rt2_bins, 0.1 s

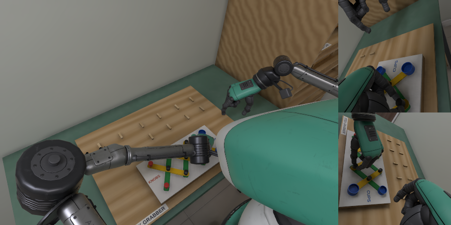R 384 -290 950, 0 0 -100, 58 81 0, 39, tips 15 9 124, 15 84 126, 7 43 74, -10 40 66, -21 39 60. L 343 -116 858, 0 0 -100, -56 83 0, 4, tips 16 -32 124, 16 -57 126, 7 -44 66, -10 -42 59, -22 -40 54. Base. Camera 109 220 1502, 54 -41 -73, -59 -81 2

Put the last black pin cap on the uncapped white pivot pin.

0 128 128 128 128 128 128 149 128 128 128 128 128 128 128 128 128 128 128 128 128 128 128 128 128 128 128 128 128 255 128 128 128 128 128 128 128 128 128 128 128 128 128 128 128 128 128 128
